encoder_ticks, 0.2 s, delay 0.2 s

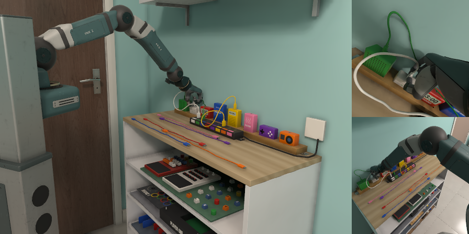R joints 25 61 74 -3 12, 747 -291 59, 23 3 -97, 81 -55 18, 0, tips 18 36 106, 19 59 109, 7 44 67. Torso joints 712. Base. Camera -671 -816 376, 89 39 -24, 41 -91 1
2327,2747,2887,2011,2182,0,18,36,106,19,59,109,7,44,67,712,0,0,2048

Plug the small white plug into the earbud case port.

2327,2749,2885,2015,2182,7,18,32,107,17,62,107,7,44,73,712,0,0,2048
